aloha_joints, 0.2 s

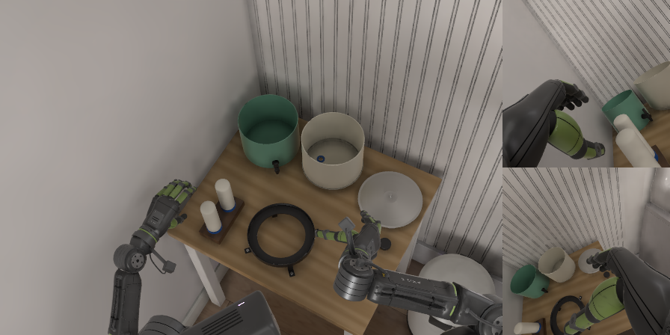R joints 101 39 -62 134 70 -102 154, 412 -63 444, 41 68 -61, 71 -66 -24, 96, tips 15 -12 123, 21 106 124, 4 106 125, -13 107 122, -28 104 102. L joints -16 27 35 124 73 -40 -31, 441 378 231, 74 -15 -65, -64 13 -76, 74, tips 15 -2 125, 21 -90 126, 4 -92 125, -12 -92 122, -28 -95 107. Torso joints 362. Base. Camera -187 -221 1771, 44 26 -86, 36 -93 -10
[-0.283, 0.466, 0.606, 2.169, 1.270, -0.695, -0.549, 0.77, 0.015, -0.002, 0.125, 0.021, -0.090, 0.126, 0.004, -0.092, 0.125, -0.012, -0.092, 0.122, -0.028, -0.095, 0.107, 1.770, 0.681, -1.088, 2.339, 1.214, -1.781, 2.693, 1.00, 0.015, -0.012, 0.123, 0.021, 0.106, 0.124, 0.004, 0.106, 0.125, -0.013, 0.107, 0.122, -0.028, 0.104, 0.102, 0.362, 0.000, 0.000, 0.000]

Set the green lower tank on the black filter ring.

[-0.084, 0.423, 0.444, 2.154, 0.880, -0.786, -0.301, 0.56, 0.015, -0.014, 0.125, 0.021, -0.080, 0.126, 0.004, -0.080, 0.125, -0.012, -0.080, 0.122, -0.027, -0.085, 0.109, 1.770, 0.682, -1.087, 2.338, 1.216, -1.780, 2.692, 1.00, 0.015, -0.012, 0.123, 0.021, 0.106, 0.124, 0.004, 0.106, 0.125, -0.013, 0.107, 0.122, -0.028, 0.104, 0.102, 0.361, 0.000, 0.000, 0.000]
